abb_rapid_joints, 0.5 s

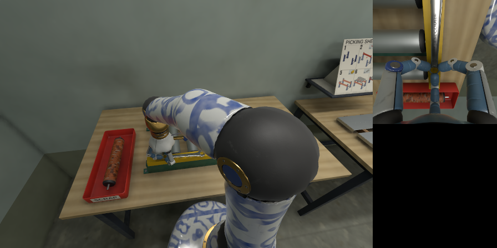R joints -67 5 -39 117 4 59 -124, 368 177 97, 0 -1 -100, -86 50 0, 18, tips 0 -18 132, 14 8 131, -14 8 131. Torso joints 412. Base. Camera 21 139 620, 71 -10 -70, -14 -99 0
MoveAbsJ [-66.8,5.4,-38.8,117.1,3.7,59.1,-123.6], vmax, fine, tool0;
g_MoveTo 17.7;
Set_thumb [0.0,-18.1,131.6];
Set_index [14.0,8.0,130.9];
Set_middle [-14.2,8.1,131.2];
Set_torso [411.9];
Set_base [0.0,0.0,0.0];

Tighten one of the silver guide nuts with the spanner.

MoveAbsJ [-65.8,4.8,-39.3,117.8,3.4,58.9,-124.7], vmax, fine, tool0;
g_MoveTo 15.7;
Set_thumb [0.0,-17.1,130.6];
Set_index [13.1,7.5,130.9];
Set_middle [-12.7,7.2,130.3];
Set_base [0.0,-0.1,0.0];
